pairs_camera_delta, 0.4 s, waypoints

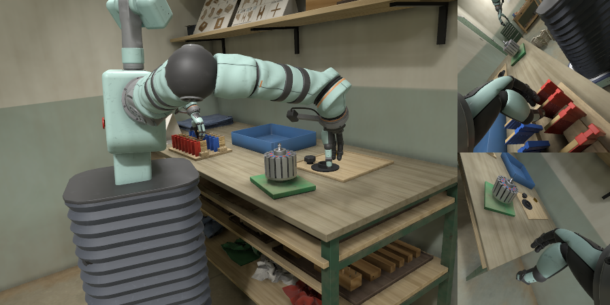R 249 17 849, 8 96 27, 47 -27 84, 52, tips 13 7 105, 17 72 105, 4 72 105. L -143 -78 1711, 8 96 26, -56 -17 81, 15, tips 12 -26 104, 18 -53 105, 4 -53 105. Base. Camera 1286, -8 -96 -27

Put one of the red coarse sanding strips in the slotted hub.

R: position x=+0 y=+0 z=+0 grip=+1 thumb thumb_x=+0 thumb_y=+0 thumb_z=+0 index index_x=+0 index_y=+0 index_z=+0 | L: position x=+2 y=+18 z=+4 rotation rx=+0.3 ry=-0.3 rz=-0.3 grip=+1 thumb thumb_x=+0 thumb_y=+0 thumb_z=+0 index index_x=+0 index_y=+0 index_z=+0 middle middle_x=+0 middle_y=+0 middle_z=+0 | base forward=+0 left=+0 turn_left=+0.0
